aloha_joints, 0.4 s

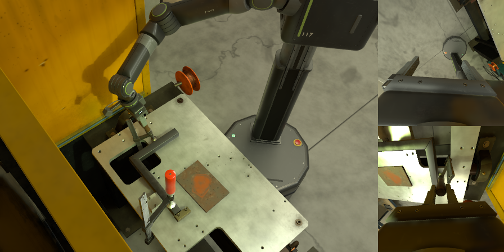R joints -3 63 69 81 -83 -160, 349 -608 148, 1 27 -96, -68 -71 -20, 25. L joints 12 146 131 -36 67 -154, 311 318 563, 0 0 -100, 0 -100 0, 110. Torso joints 929. Camera 1143 -388 1421, -53 -3 -85, -11 99 4
[0.201, 2.552, 2.284, -0.628, 1.171, -2.689, 1.00, -0.056, 1.104, 1.203, 1.407, -1.444, -2.786, 0.23, 0.929]

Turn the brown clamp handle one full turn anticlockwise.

[0.201, 2.549, 2.284, -0.631, 1.172, -2.687, 1.00, -0.081, 1.094, 1.258, 1.401, -1.402, -2.520, 0.00, 0.929]
